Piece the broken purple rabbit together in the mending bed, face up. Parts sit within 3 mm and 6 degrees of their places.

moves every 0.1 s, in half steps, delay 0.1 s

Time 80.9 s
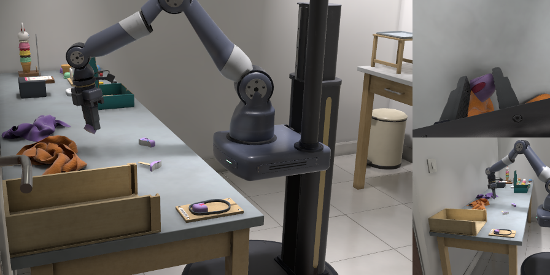C518 R413623652512599499564491424032e478520656

R575494396465556491500
R575494396467558487500
R575494398469558481500
R577494396472556478500
R575496398474556476500
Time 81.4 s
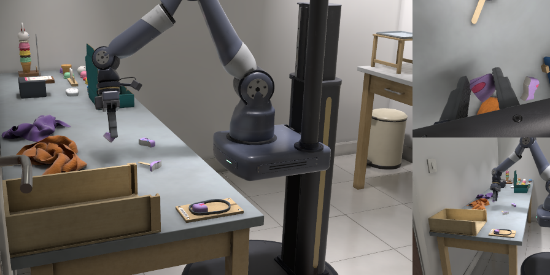C518 R434622623510592463515462409032e491512653

R575496400476554472500
R573496402478552470500
R573498402483550468500
R575500402485548465500
R574500404487544465500
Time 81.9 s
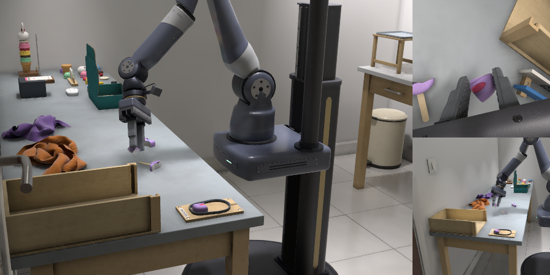C518 R454621595508580440459448425032e499508647

R574502404489542465500
R574504404491540463500
R574506406493538463500
R574506406495538463500
R574510404497538462500
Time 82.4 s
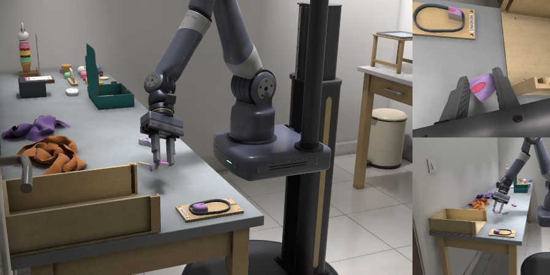C518 R475622569508571430419463454032e506508636

R570514410499534464500
R563516417499532466500
R554518432500528472500
R538520451502520478500
R525520468503514484500
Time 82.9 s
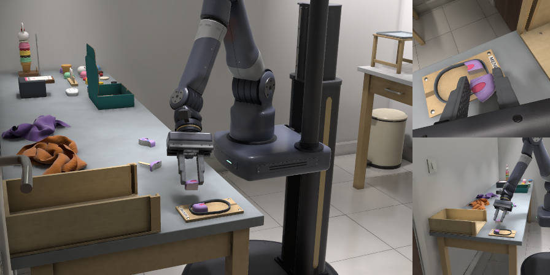C518 R493626546507568427402493484032e512511621

R511514485
R502504498500502498500
hold
hold
hold
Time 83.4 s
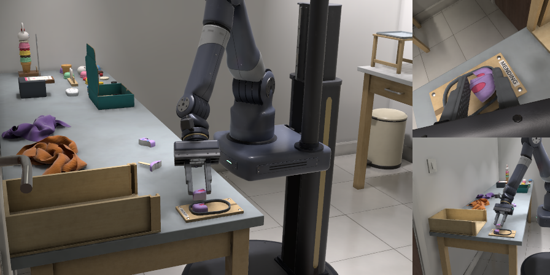C518 R496629541508569428401500490032e512513617

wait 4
R498506502
R496512502502502502500
R496512502
R498510502
R500510500
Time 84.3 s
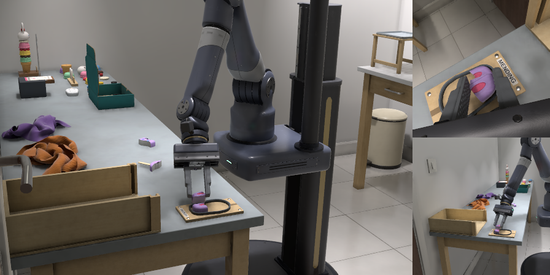C518 R495631541506570429400500491032e511514615

R500512498
R500510498
R500508500
R498508502
R498508502
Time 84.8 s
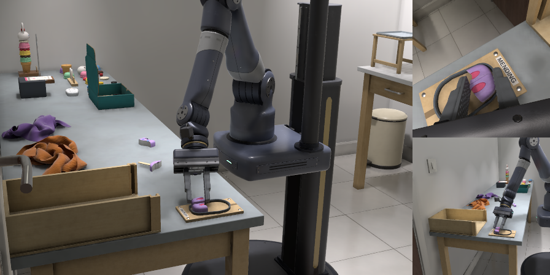C518 R495635540506570428400500491032e510517613

R498506502
R498502502
R498502502
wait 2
R498502502500500500510
R498502502500500500508
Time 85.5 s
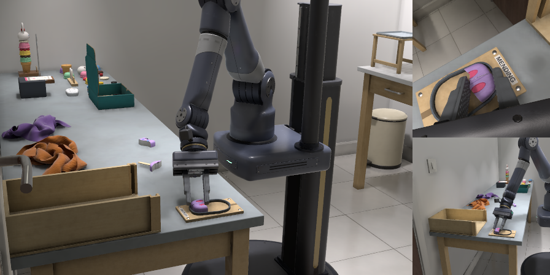C518 R495636540507569428400500491032e509518612

hold
hold
hold
hold
R502492502
R502482502
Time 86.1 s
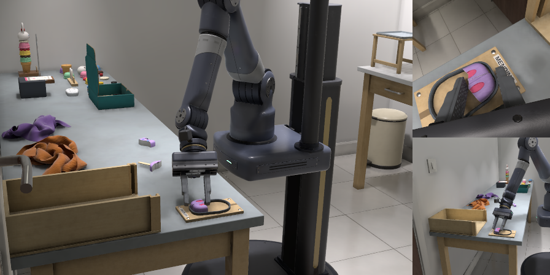C518 R495636540507569428400500491040e509518611

R500472502
R498464504500500500533
R489444507494502501500
R477428514490504505500
R455428528490508505500
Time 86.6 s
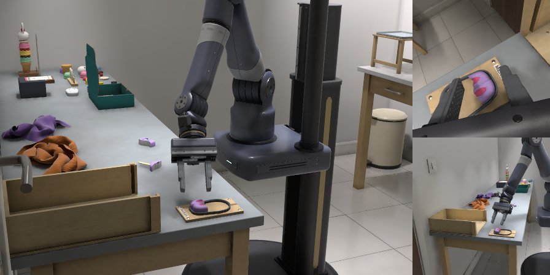C518 R493625541505567426400498492056e512513618

R436436539492514505500
R424448548494516503500
R421460551496516504500
R417470553496518502500
R415478553498518502500
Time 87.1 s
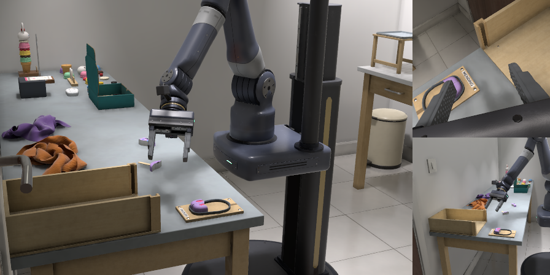C518 R474610553492562422400494505073e514505633

R415484555500518502500
R415488555500518500500
R415494555500518500500
R415498555502518500500
R415502555502516500500
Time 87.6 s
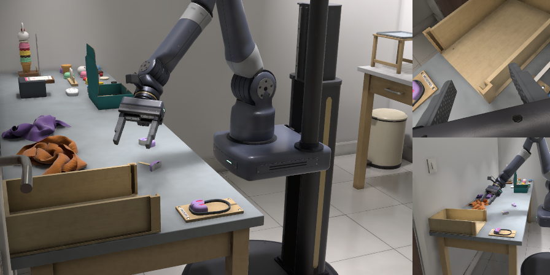C518 R453607567480562424402494520073e509505641

R413508557502516498500
R415512557502516498500
R417518555504514498500
R421526553504512496500
R423534552504512496500
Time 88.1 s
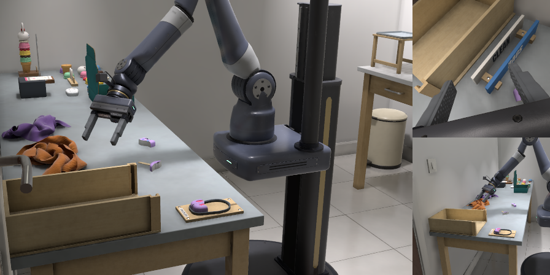C518 R429610582471564429406495534073e498509644

R438542543504510494500
R455548532505506492500
R474544520503502494500
R489534511503502494500
R498518504
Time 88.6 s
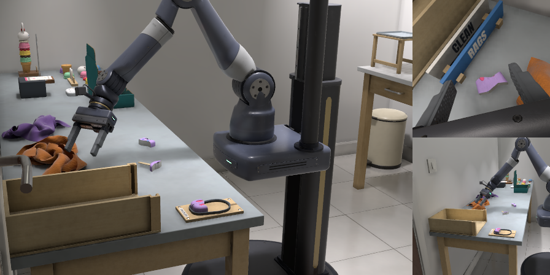C518 R413623593470569434408500540073e484517646

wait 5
R502498500
hold
hold
hold
R493524493
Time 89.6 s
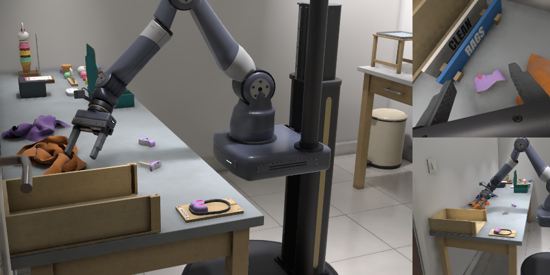C518 R413624593471569434409500541073e483518645

R483550489
R487552491
R496540498
R500528500
R502518502
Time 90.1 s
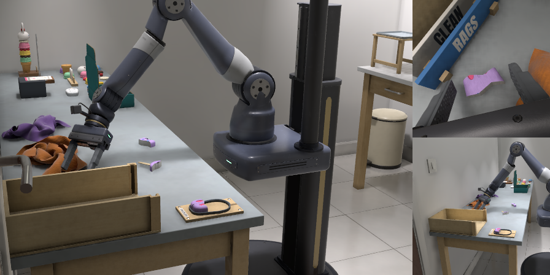C518 R411636591471569434409500541073e476525643

R502510502
R502506502
hold
hold
hold
R500498500500500500480
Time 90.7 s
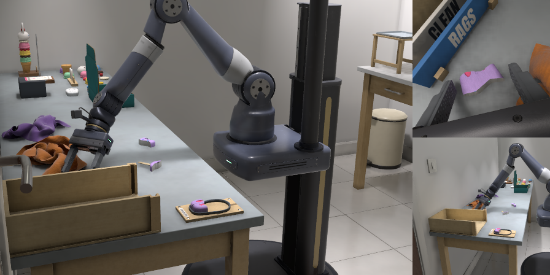C518 R411638591471569434409500541073e474527642

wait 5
R502498502500500500496
hold
hold
hold
hold
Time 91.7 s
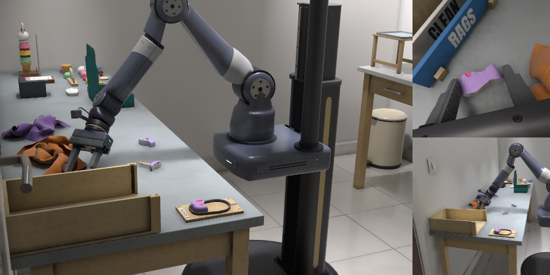C518 R411638591471570434409500541056e474527642

R502490500
R502482500
R502474500
R502464500502496504500
R510440497508478519500
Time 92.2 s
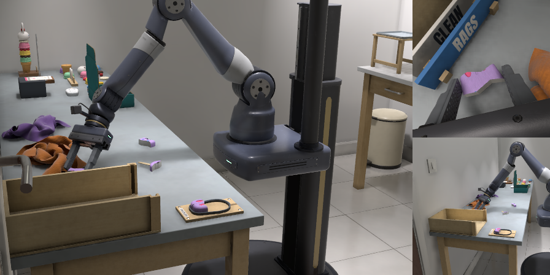C518 R411634591471570434409500541056e476525643

R521424492517460534500
R535426485523448540500
R546440480525440540500
R552450476527436540500
R554462477527436538500
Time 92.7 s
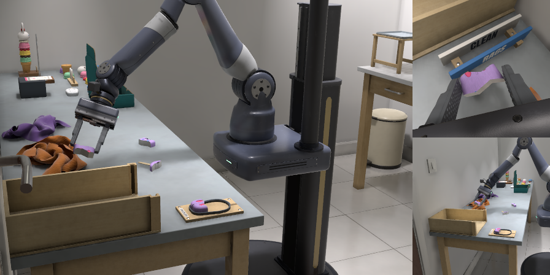C518 R419616587476573436407465495056e489514644

R556470475527436536500
R556474475529436537500
R554478477527436534500
R554482477527434534500
R556486477527432534500
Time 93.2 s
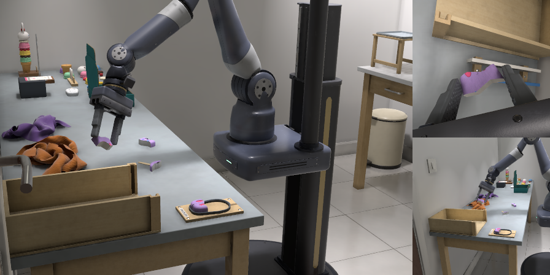C518 R434609580485583446446447434056e501508642

R556488477527432532500
R554488477528432530500
R554490479526432530500
R552494478526432530500
R552496478526432530500
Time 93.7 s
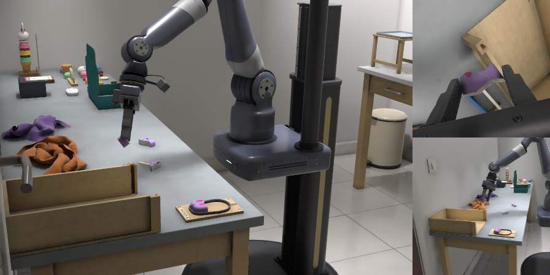C518 R448606573489591459508460409056e511505639

R550496478526432528500
R550498478528432528500
R548498478528432526500
R550500478528432526500
R548502478526432526500
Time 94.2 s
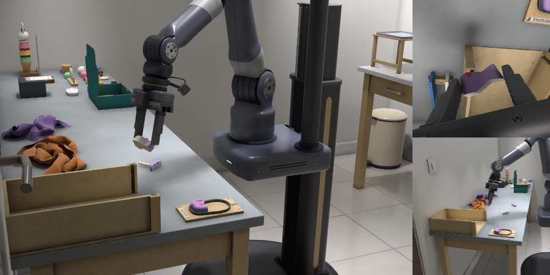C518 R462606567484596476571494430056e518504635

R546502478528432526500
R546504478530430527500
R546506478530432527500
R546508478530432527500
R544508476530432525500
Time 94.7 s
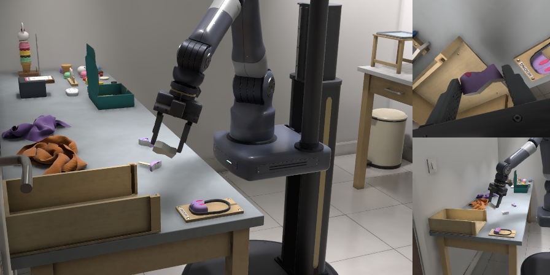C518 R477607559469594489595531499056e524504630

R544510476532434525500
R544512476532434527500
R542516478534434527500
R542518476536434529500
R542522476536436529500
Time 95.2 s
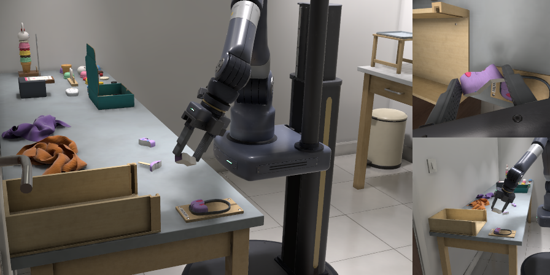C518 R489611552451587492563542565056e530507622

R542526476538438527500
R538532477540438527500
R536538477540440529500
R530544482536448527500
R521546488532458523500
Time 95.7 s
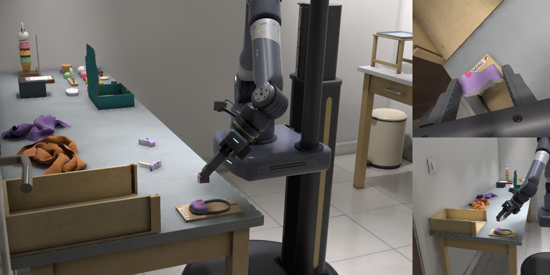C518 R500620545433574488504519598056e538513610

R511542493527470516500
R506534497519480512500
R502518500510490505500
R500504502504496500500
hold
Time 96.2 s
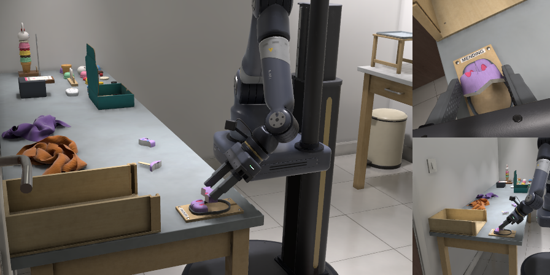C518 R502629543428568487481499598056e542520600

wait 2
R500500502
R500504502
R502510504498500498500
R502514504496500498500
R500514502
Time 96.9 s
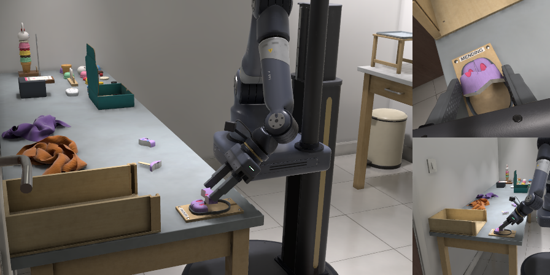C518 R502630543428568487481499598056e542521600

R498512500
R496510500
R496510500
R498510500
R500508500
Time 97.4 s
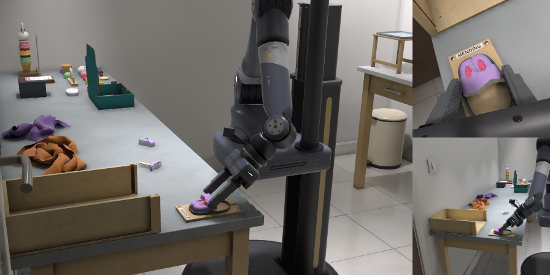C518 R502634543429569486481501598056e542523598

R500508502
R498506502
R496504502
R498502500
hold
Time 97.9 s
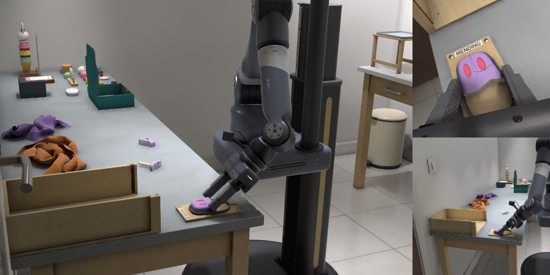C518 R502636543429569486481501598056e542524596

hold
R500502502500500500510
R500502502500500500508
hold
R498500502
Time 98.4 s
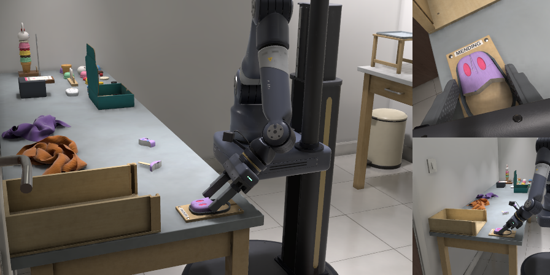C518 R502637543428568486481501598064e542524596

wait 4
R500492502
R500484502
R500474502
R497464506498504498508
R492456527487524489500
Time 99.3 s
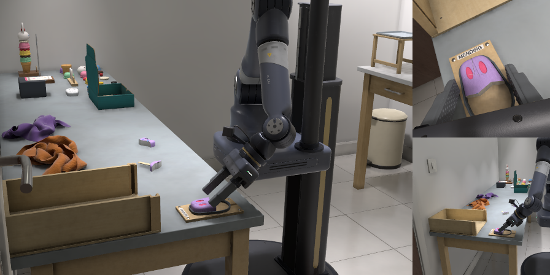C518 R502634543428568486481501598064e542522598

R483454555474546478500
R475462576470562473500
R475474586472570472500
R475484586472572472500
R477488584474572474500
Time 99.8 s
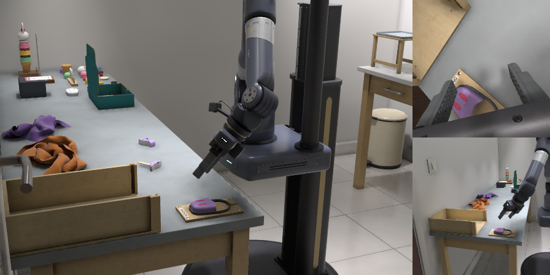C518 R497623558440580499527521594072e536511613

R477490582476574476500
R479492581478576478500
R479494579480576478500
R480494575480576478500
R482494571480578480500
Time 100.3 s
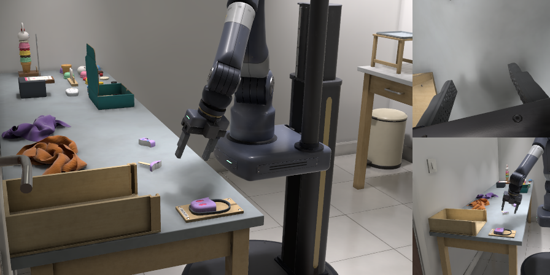C518 R490621582469594514589524539072e528504628

R482496569481578482500
R482496567483576483500
R482496565483578483500
R483498563485578485500
R483498561485578485500
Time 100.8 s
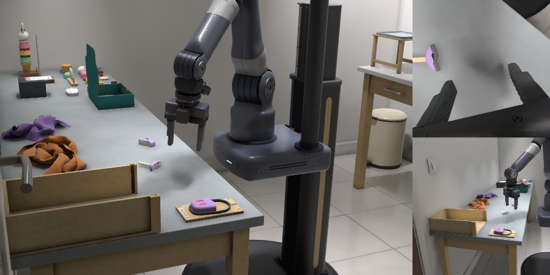C518 R485620600496599509593508464072e524501640

R483498557485578485500
R481498557485580485500
R481498555487580485500
R481498553487578485500
R480498550485578485500
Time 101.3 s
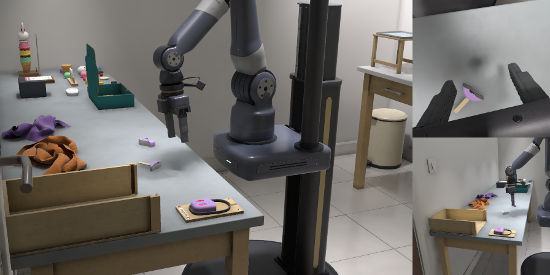C518 R480620615511599494549489413072e523500650

R480498550485578485500
R478498550485578485500
R478500550485578485500
R476500550485578485500
R476500550485576483500
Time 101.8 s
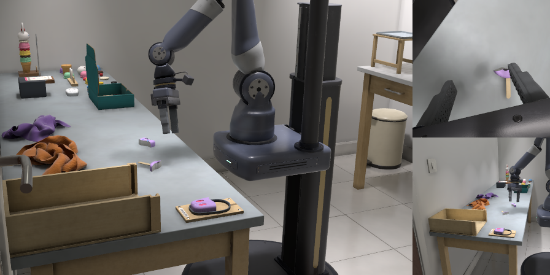C518 R473619630511594467467472410072e521500657

R473500552483576483500
R471500552481576484500
R471502554479576484500
R471502556479576484500
R469502558477576482500
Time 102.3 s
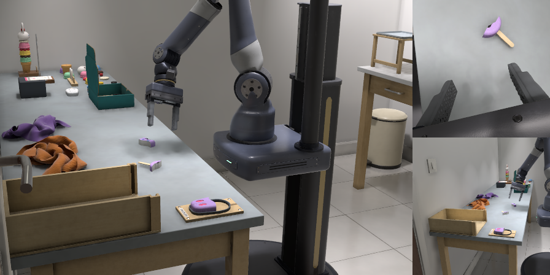C518 R466620645493585447412470463072e517500664

R467504559475576482500
R465506559475574484500
R467508561475572484500
R471510560475566484500
R474512550477554488500
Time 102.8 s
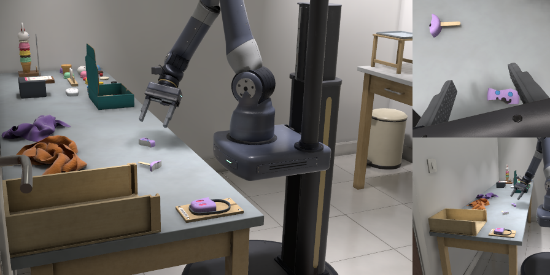C518 R458621661469575442406484530072e512503675

R481514536481540490500
R488516523485528491500
R495510510493514493500
hold
R500500500
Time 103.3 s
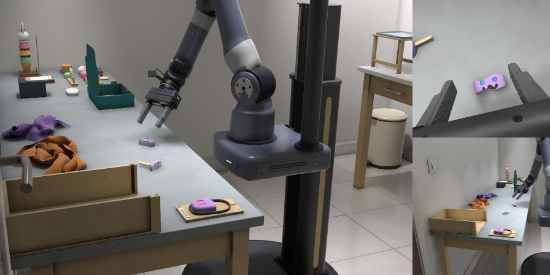C518 R453625670456569443421500562072e507507683

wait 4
R500500498
hold
hold
R500500500
hold
R494514497
R485538491
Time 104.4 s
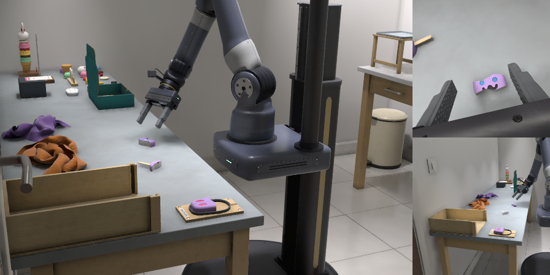C518 R453625669456569443421500561072e507507683

R485550489
R493546493
R498536500
R500526500
R502514500
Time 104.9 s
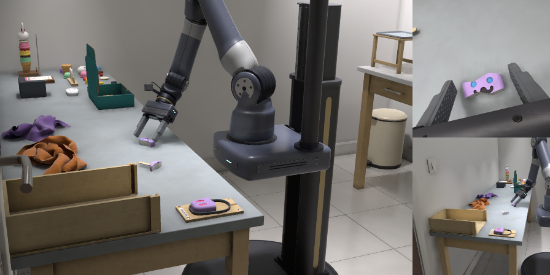C518 R450637668456569443421500561072e495514688

R502508500
R500504500
hold
hold
hold
R502500500500502500481
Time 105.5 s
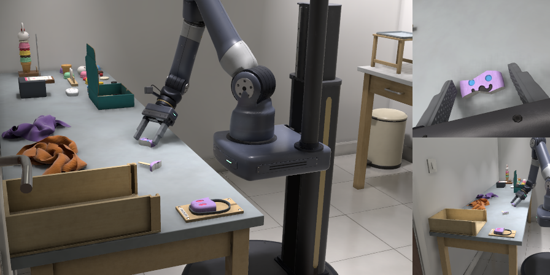C518 R450638668456569443421500561072e493516690

hold
hold
hold
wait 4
R500492500
R500482500
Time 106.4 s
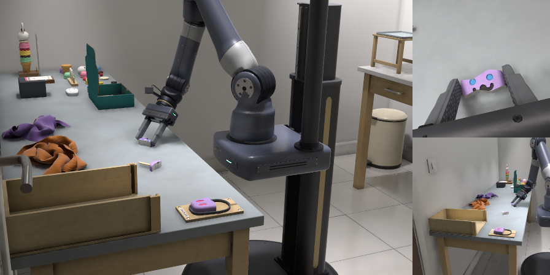C518 R450638668455569443422500562057e493516690

R500474498
R502466496502494502500
R512460479513474509500
R523462462523454518500
R531470446526440520500
